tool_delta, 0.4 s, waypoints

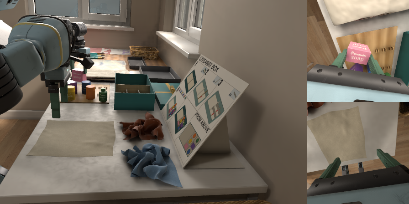R -249 294 701, 0 100 0, 14 0 -99, 110. L -363 351 1320, 1 100 0, 97 -1 -26, 61. Base. Camera 444, 3 35 94, 100 -7 0

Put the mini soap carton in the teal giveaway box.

R500500500 L485549441500500510497 B500500500
